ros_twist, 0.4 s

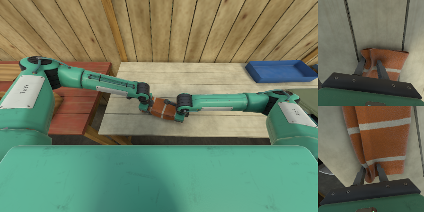R 423 -127 818, 12 -4 -99, 95 -29 12, 35. L 490 75 818, 11 -4 -99, 95 -30 12, 35. Base. Head 0 58. Camera 123 0 1438, 53 0 -85, 0 -100 0

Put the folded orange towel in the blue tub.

right_twist: {linear: {x: 0.014, y: -0.004, z: 0.001}, angular: {x: -0.02, y: -0.04, z: 0.00}}
right_gripper: {position: 0.024}
left_twist: {linear: {x: 0.013, y: -0.004, z: 0.001}, angular: {x: -0.01, y: -0.02, z: 0.00}}
left_gripper: {position: 0.023}
cmd_vel: {linear: {x: 0.000, y: 0.000}, angular: {z: 0.000}}
head: {pan: 0.00, tilt: 0.00}
